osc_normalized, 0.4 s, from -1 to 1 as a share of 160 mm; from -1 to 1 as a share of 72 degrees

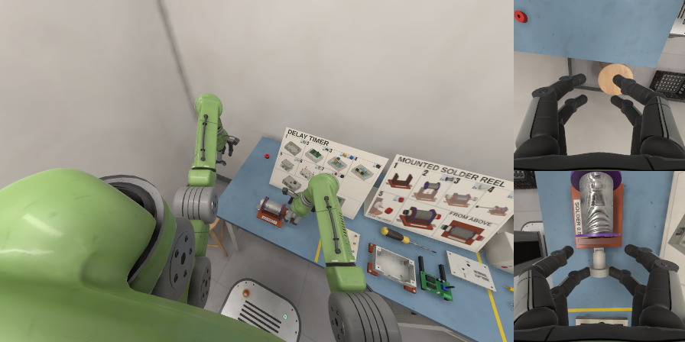R 449 45 73, 0 26 -97, 100 0 0, 74, tips 19 -45 146, 18 45 147, -18 20 144, -18 -20 144. L 506 393 198, 8 1 -100, -99 -8 -8, 38, tips 18 27 147, 18 -27 147, -18 -27 147, -18 27 147. Base. Head 26 51. Camera 102 34 745, 57 27 -78, 43 -90 0

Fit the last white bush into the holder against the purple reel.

[-0.002, 0.080, -0.016, 0.000, 0.000, 0.000, -0.17, 0.000, 0.000, 0.000, 0.000, 0.000, 0.000, 0.000, 0.000, 0.000, 0.000, 0.000, 0.000, 0.000, 0.000, 0.000, 0.000, 0.000, 0.000, 0.40, 0.000, 0.000, 0.000, 0.000, 0.000, 0.000, 0.000, 0.000, 0.000, 0.000, 0.000, 0.000, 0.000, 0.000, 0.000, 0.000, 0.000]
